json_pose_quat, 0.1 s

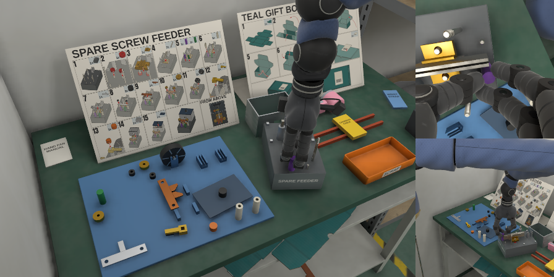R 564 -363 111, -3 5 -100, -58 82 6, 0, tips 0 -12 175, 15 16 179, -15 -1 174. Base. Camera 268 198 734, 52 -51 -69, -69 -72 0
{"arm": {"position": [0.564, -0.363, 0.111], "rotation": [0.005, 0.302, -0.953, -0.028], "gripper": 0.000, "thumb": [0.000, -0.012, 0.175], "index": [0.015, 0.016, 0.179], "middle": [-0.015, -0.001, 0.174]}, "base": [0.000, 0.000, 0.000]}

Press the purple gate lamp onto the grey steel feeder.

{"arm": {"position": [0.564, -0.362, 0.112], "rotation": [0.003, 0.303, -0.953, -0.027], "thumb": [0.000, 0.008, 0.166], "index": [0.015, -0.004, 0.170], "middle": [-0.015, -0.007, 0.171]}}
